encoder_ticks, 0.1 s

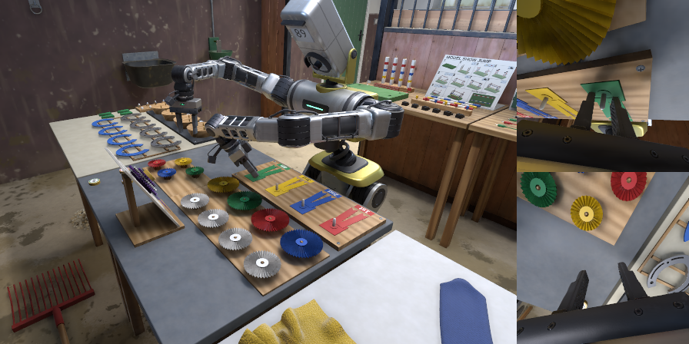R joints 131 72 -123 104 -77 93 -12, 400 -381 120, 0 0 -100, 64 -77 0, 48. L joints 92 -13 -101 67 -58 103 -130, 307 -78 34, -49 29 -82, -50 -86 0, 25. Torso joints 313. Base. Camera 893 721 537, -54 -71 -45, -80 60 0
3536,2869,647,3227,1170,3107,1917,48,3093,1903,899,2811,1392,3225,566,25,313,0,0,2048

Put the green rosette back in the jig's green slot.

3536,2869,647,3227,1170,3107,1917,48,3094,1903,898,2810,1392,3225,566,26,313,0,0,2048
